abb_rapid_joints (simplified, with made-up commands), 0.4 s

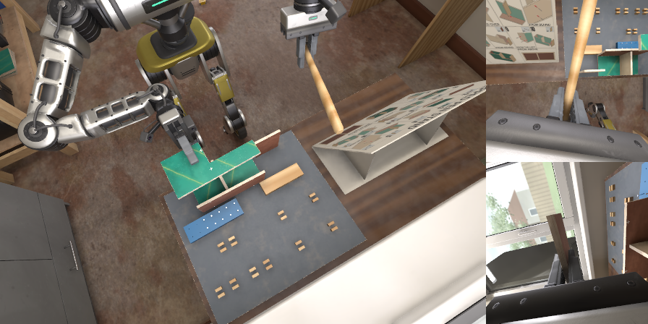R joints 69 44 -95 131 -24 -87 5, 495 -122 247, 100 3 -1, -1 0 -100, 7. L joints 93 58 -63 116 -88 102 43, 424 227 314, 31 -8 -95, -26 -97 0, 12. Torso joints 391. Base. Camera 754 -88 806, -33 11 -94, 47 88 -6
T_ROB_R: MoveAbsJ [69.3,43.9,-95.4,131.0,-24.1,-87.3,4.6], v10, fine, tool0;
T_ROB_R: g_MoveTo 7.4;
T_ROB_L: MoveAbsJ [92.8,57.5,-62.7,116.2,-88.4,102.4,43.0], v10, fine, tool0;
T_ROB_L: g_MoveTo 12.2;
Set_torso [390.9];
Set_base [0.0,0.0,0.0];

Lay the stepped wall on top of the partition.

T_ROB_R: MoveAbsJ [68.2,43.7,-95.5,131.2,-25.3,-89.2,5.0], v20, fine, tool0;
T_ROB_R: g_MoveTo 0.0;
T_ROB_L: MoveAbsJ [92.9,57.5,-62.7,116.2,-88.3,102.5,43.0], v10, fine, tool0;
T_ROB_L: g_MoveTo 0.0;
Set_base [0.2,0.0,0.0];
